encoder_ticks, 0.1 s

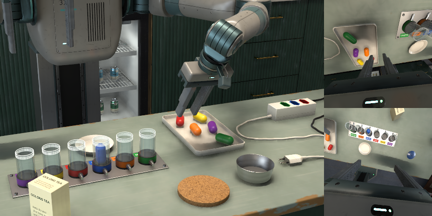R joints 101 43 -64 117 -66 115 -99, 474 -219 296, 0 0 -100, 0 -100 0, 128. L joints 90 28 -89 82 116 -103 56, 573 137 98, -47 -8 -88, 1 -100 8, 36. Torso joints 608. Camera 1611 -483 606, -82 43 -38, 46 89 2
3198,2536,1320,3378,1300,3357,926,128,3074,2364,1030,2976,3365,878,2690,36,608

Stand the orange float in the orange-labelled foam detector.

3198,2536,1319,3378,1299,3357,926,128,3081,2403,1006,3064,3283,885,2628,36,608
